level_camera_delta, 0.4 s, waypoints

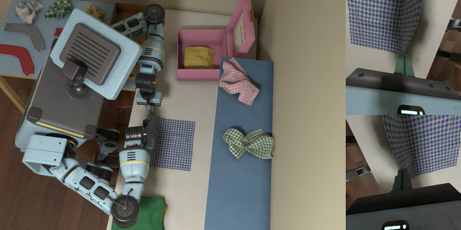R -136 1541 584, 12 99 9, 98 -11 -14, 2. L -110 1540 771, 9 97 -21, -98 12 15, 1. Base. Camera 2399, -1 90 44, 100 1 0

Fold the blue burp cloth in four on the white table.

R527487496500500502499 L526487497500500502499 B500500500
